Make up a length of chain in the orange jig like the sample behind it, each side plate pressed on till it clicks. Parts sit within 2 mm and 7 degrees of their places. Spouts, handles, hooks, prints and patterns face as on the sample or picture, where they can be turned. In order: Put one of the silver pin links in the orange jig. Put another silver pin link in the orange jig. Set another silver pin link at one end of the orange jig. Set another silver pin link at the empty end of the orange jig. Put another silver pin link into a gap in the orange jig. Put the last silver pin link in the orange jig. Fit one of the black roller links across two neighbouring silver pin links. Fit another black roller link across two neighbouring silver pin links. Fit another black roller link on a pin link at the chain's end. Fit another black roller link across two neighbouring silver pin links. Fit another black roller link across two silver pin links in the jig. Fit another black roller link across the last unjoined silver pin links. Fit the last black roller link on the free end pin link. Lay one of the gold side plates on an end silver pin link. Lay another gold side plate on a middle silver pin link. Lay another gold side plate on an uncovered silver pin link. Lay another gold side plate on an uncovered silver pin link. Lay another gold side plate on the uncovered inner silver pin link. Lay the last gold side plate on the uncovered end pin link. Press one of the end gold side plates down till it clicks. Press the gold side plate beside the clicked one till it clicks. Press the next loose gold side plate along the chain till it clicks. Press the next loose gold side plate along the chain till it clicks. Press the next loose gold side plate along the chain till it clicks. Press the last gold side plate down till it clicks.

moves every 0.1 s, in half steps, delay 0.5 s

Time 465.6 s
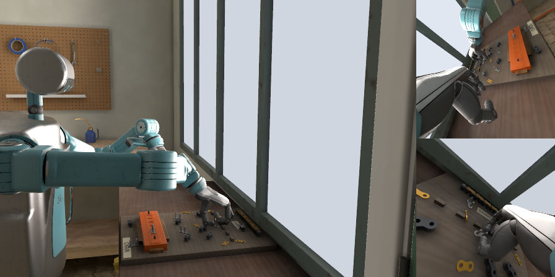C508 R504604524504600500600496502003t517532607i518558608m507544574e468543452 L457583575500600500425500566015t517475606i517432608m506457574e385572618

Rt501501498i501498498m500500499
Rt501502497i501496497m500500497
Rt501502497i501495497
R496492499t500504498m500500497
R488482497m500500497
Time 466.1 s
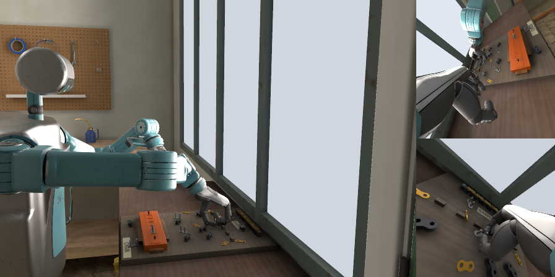C508 R504604524504600500600496502000t517536607i519553609m507544574e468543452 L457583575500600500425500566015t517475606i517432608m506457574e386572618

R466478494500502502500m500500497
R443480490501504506500m500500497e502482490
R423484486501506506500m500500497e502482490
R410486480499508506500e502488492
R404490481498508508500m500500497e500496498
